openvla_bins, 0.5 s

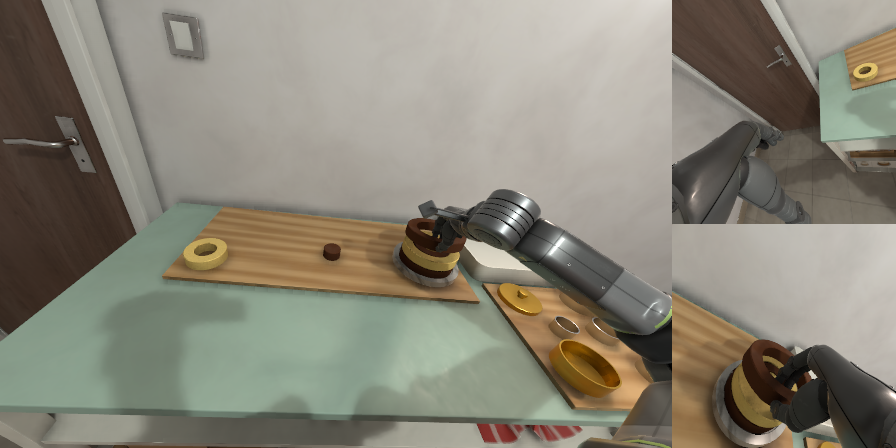R 254 43 562, -4 66 75, 26 -72 65, 19, tips 15 29 124, 24 62 125, 6 63 125, -10 42 56, -22 41 51. L -444 36 -36, -12 84 52, 52 50 -69, 96, tips 15 12 123, 21 -106 124, 4 -106 125, -13 -107 122, -28 -104 102. Base. Head -32 21. Camera 441, 12 -84 -52

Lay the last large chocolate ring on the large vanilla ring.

131 132 129 128 128 129 10 128 128 128 128 128 128 128 128 128 128 128 128 128 128 128 128 128 128 128 128 128 255 128 128 128 128 128 128 128 128 128 128 128 128 128 128 128 128 128 128 128 128
